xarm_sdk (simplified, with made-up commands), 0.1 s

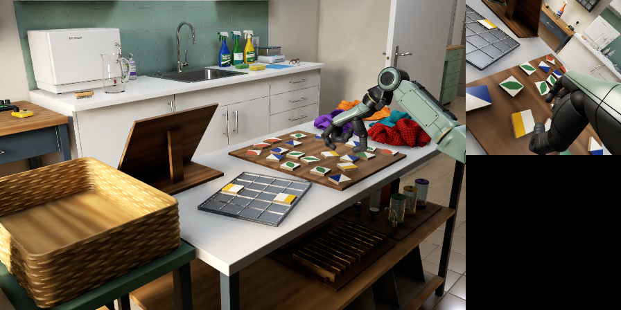R 507 82 58, -1 1 -100, 87 48 0, 31, tips 22 21 130, 21 91 132, 8 52 89, -14 49 79. Base. Camera -402 1029 488, 82 -48 -32, -51 -86 -2
arm.set_servo_cartesian([507.3, 82.0, 58.5, 179.9, -0.7, 119.0])
arm.set_gripper_position(230)
arm.move_thumb(21.9, 21.5, 130.1)
arm.move_index(21.5, 91.1, 131.9)
arm.move_middle(7.8, 52.3, 89.4)
arm.move_ring(-13.7, 48.8, 79.2)
base.move(0.0, 0.0, 0.0)

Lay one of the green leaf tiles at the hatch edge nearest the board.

arm.set_servo_cartesian([524.5, 31.9, 58.6, 180.2, -0.1, 118.2])
arm.set_gripper_position(229)
arm.move_thumb(21.0, 20.8, 130.4)
arm.move_index(21.5, 90.5, 131.5)
arm.move_middle(7.8, 52.3, 89.5)
arm.move_ring(-13.7, 48.5, 78.6)
base.move(0.1, 0.0, 0.0)
